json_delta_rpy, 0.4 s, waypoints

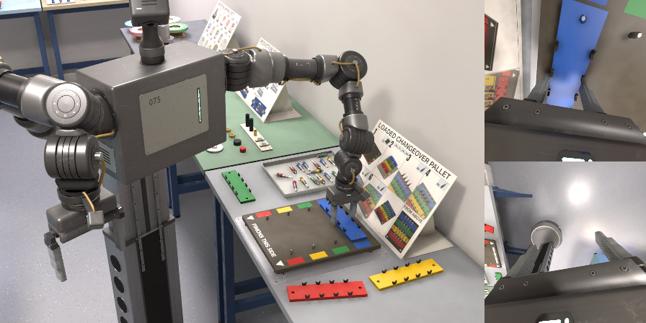R 452 -445 462, 0 0 -100, 0 -100 0, 110. L 350 476 40, 0 0 -100, -41 -91 0, 55. Base. Camera 1223 -799 1107, -63 60 -49, 69 72 -1

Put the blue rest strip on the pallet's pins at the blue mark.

{"right": {"position": {"x": -0.4, "y": -0.6, "z": 0.3}}, "left": {"position": {"x": 0.6, "y": -0.7, "z": -0.6}, "rotation": {"roll": 0.0, "pitch": -0.2, "yaw": -0.2}, "grip": 0.64}, "base": {"forward": 0.1, "left": 0.0, "turn_left": 0.0}}
